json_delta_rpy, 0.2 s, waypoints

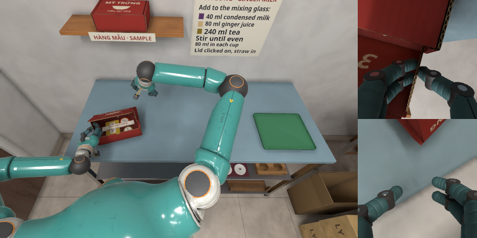R 582 -163 234, 51 6 -86, 54 76 38, 41, tips 0 -30 145, 12 28 147, -12 29 146. L 529 112 107, 95 -12 -30, 5 98 -22, 0, tips 0 8 145, 12 -7 146, -12 -9 147. Base. Camera -47 -132 833, 57 -19 -80, -29 -96 2

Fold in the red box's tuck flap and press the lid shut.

{"right": {"position": {"x": 0.4, "y": 20.0, "z": 17.6}, "rotation": {"roll": 4.3, "pitch": 7.0, "yaw": -13.5}, "thumb": {"thumb_x": 0.0, "thumb_y": 0.2, "thumb_z": -0.2}, "index": {"index_x": 0.0, "index_y": 0.3, "index_z": 0.1}, "middle": {"middle_x": 0.0, "middle_y": 0.3, "middle_z": -0.3}}, "left": {"position": {"x": 0.3, "y": 0.3, "z": -0.6}, "rotation": {"roll": -0.2, "pitch": 0.1, "yaw": 0.0}, "thumb": {"thumb_x": 0.0, "thumb_y": -8.5, "thumb_z": -3.4}, "index": {"index_x": 0.0, "index_y": 2.9, "index_z": -1.3}, "middle": {"middle_x": 0.0, "middle_y": 14.1, "middle_z": -6.7}}, "base": {"forward": 0.1, "left": -0.2, "turn_left": 0.0}}
